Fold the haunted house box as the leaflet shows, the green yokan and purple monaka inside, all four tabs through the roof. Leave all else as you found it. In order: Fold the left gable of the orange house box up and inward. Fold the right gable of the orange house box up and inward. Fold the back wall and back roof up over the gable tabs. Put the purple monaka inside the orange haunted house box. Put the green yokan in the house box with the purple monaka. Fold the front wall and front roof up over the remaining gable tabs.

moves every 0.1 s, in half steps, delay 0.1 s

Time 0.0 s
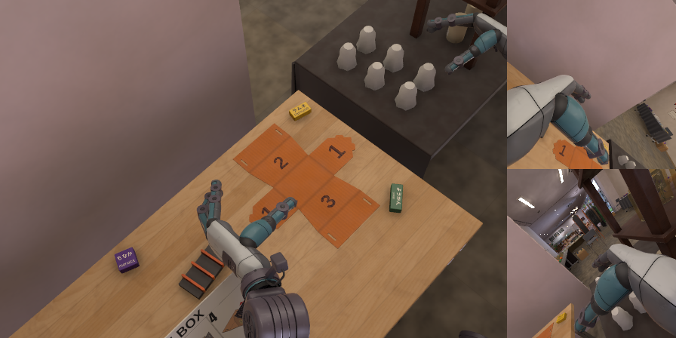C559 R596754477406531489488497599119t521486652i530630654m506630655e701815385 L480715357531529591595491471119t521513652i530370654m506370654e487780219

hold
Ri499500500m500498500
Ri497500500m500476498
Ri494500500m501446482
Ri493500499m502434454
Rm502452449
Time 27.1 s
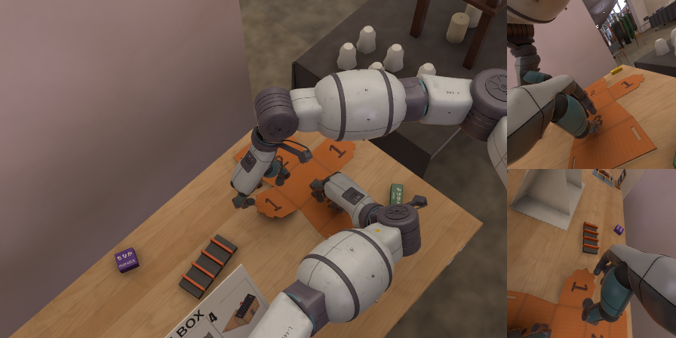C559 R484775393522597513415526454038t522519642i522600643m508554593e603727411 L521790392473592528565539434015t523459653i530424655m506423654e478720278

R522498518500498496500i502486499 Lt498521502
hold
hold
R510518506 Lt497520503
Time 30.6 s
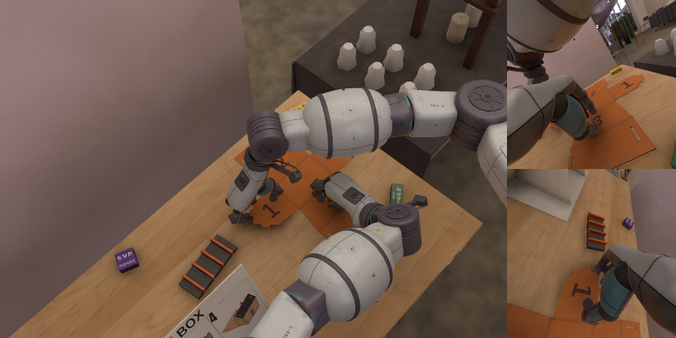C559 R480791390524596514416528453037t522519642i523597644m508554593e598734409 L522790392473592528565539434016t522460652i530424655m506423654e478720278

R508472510
R510472511e510480503 Lt497517503
R514476511
R520478510
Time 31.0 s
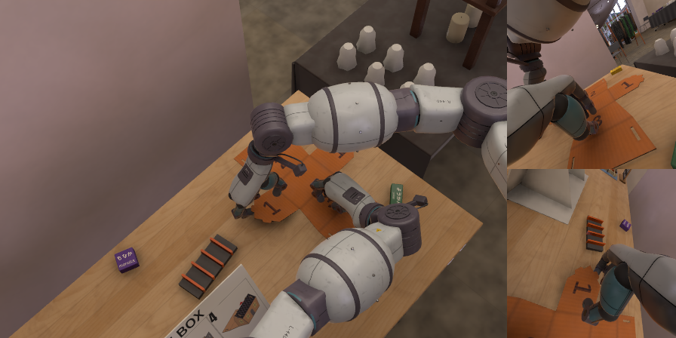C559 R482785392524596514416528453037t522519642i523597644m508554593e601730410 L522790392473592528565539434016t522460653i530424655m506423654e478720278

R526482511
R532480517t500498503i500502502
R534476520497500505500t499497505i499503505 Lt498517504
R536468529495500509500t499499502i499501502
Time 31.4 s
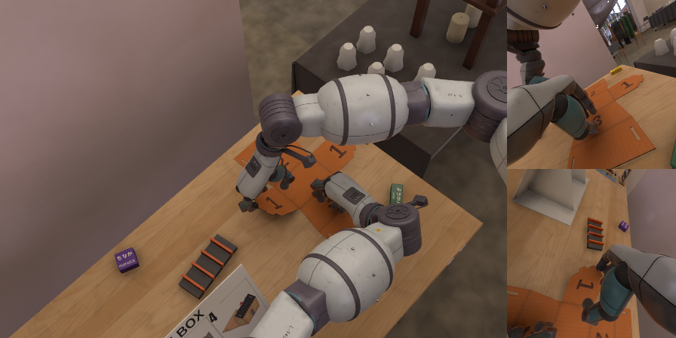C559 R489779394523597513416526453040t522517645i522600646m508554593e608729412 L522790392474592528565539434015t522459653i530424655m506423654e478720278

R540466535493500512500t499497505i499502506
R539470540491500511500t500499502i500501503
R542478543491500511500t500497505i500501506e561496504 Lt497518502
R543484544491500511500t500499502i500501503e562496502 Lt497519502
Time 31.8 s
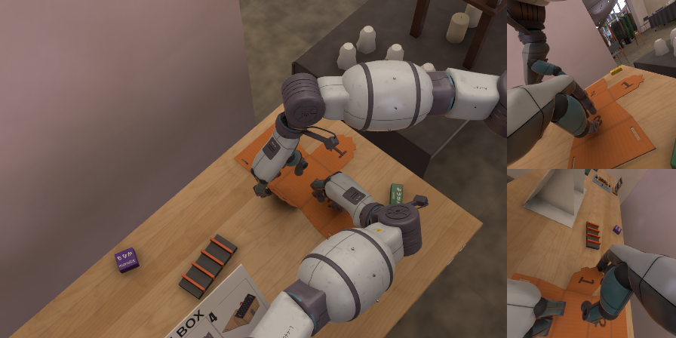C559 R496773400515598509414518452043t522515648i521603651m508554593e621729413 L522790392473592528565539434015t522459654i530424655m506423654e478720278

R547492547493500512500t500498504i500504505e570500500
R548500548493500512500i500502502e564504498
R548510548494500510500t501497502i500502502 Lt497519502
R546518544492500509500t500498501
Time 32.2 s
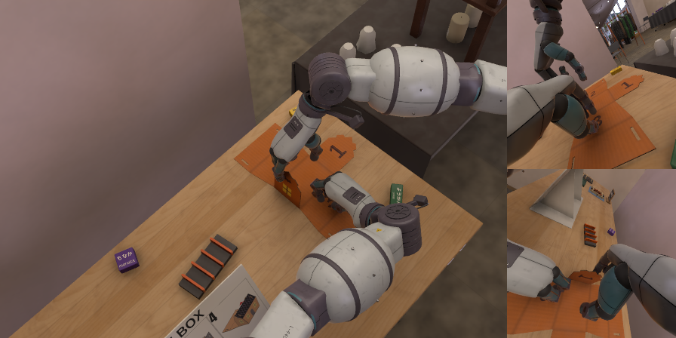C559 R507771410506600504413507451048t522512653i521607656m508554593e634729412 L522790392473592528565539434015t521459653i530424655m506423654e478720278

R543526542492500509500
R541534541493500512500i500498499
R537542539493502512500 Lt497519502
R535548535494502510500i501498498
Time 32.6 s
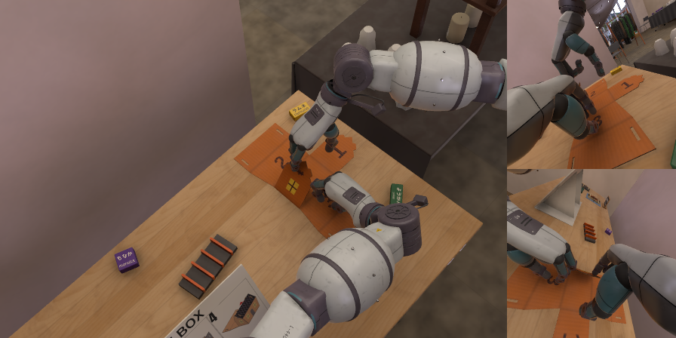C559 R514776416499600500413499451050t521510653i521607656m508554593e646732411 L522790392474592528565539434015t521459653i530424655m506423654e478720278

R530554532494500510500
R524554526494500510500 Lt498519502
R514538515
hold
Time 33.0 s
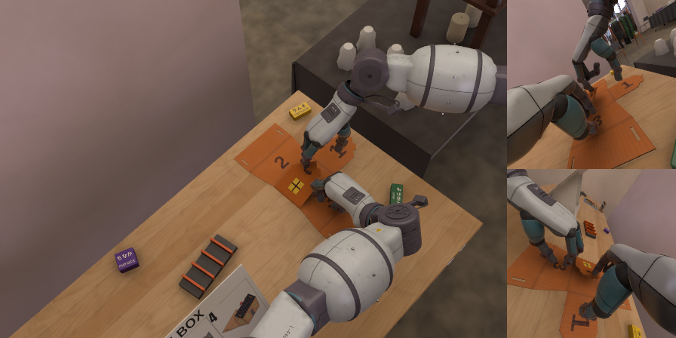C559 R520786422491600495413490451049t521510653i522606655m508554593e653734409 L522790393473592528565539434016t521460652i530424655m506423654e478720278

Ri499500500 Lt498519503
hold
Lt498518503
hold
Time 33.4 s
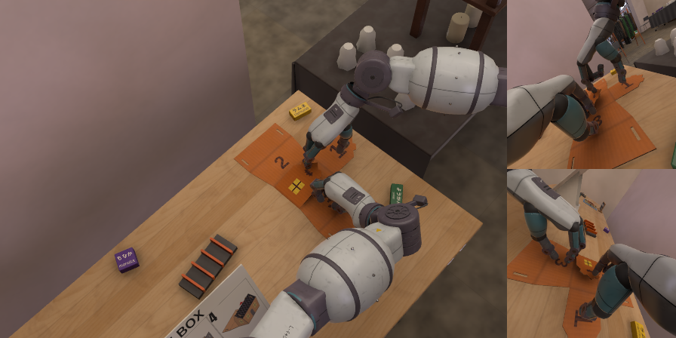C559 R520786422491600495413490451049t522510653i521606654m508554593e653734409 L522790392473592528565539434016t522460652i530424655m506423654e478720278

Lt498518504
hold
Lt498517504
hold
hold
hold
hold
hold
Lt497519502
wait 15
Lt498518503
hold
hold
hold
hold
hold
R498502503
R492492498499500497500 Lt498519503
R485478491501500494500e484490504
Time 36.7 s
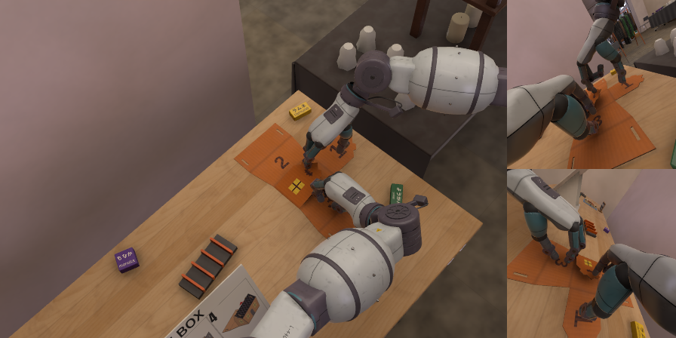C559 R520786422492600495413490451049t522510653i521606654m508554593e652734410 L522790392473592528565539434015t521459653i530424655m506423654e478720278

R474462482505500491500e470484508
R464452474507500488500t500501500i500498500e457484509
R457452467506498485500t500504500i501496500e444486511
R451460461506498485500t500501500i501499500
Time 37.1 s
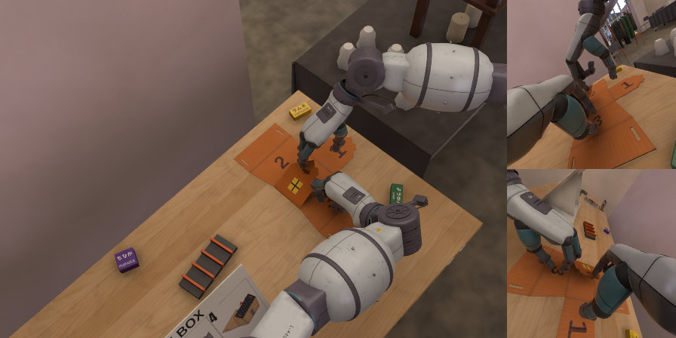C559 R515777417498600499413498451048t522511653i521605654m508554593e644731411 L522790392473592528565539434016t522460653i530424655m506423654e478719278

R446472458508500486500t500502498i500498497
R443480455508500486500t500504499i500496500m500500499
R445490456506502490500t500511500i500489500m500500497
R452498460503504495500t500500498i500500497m500500501
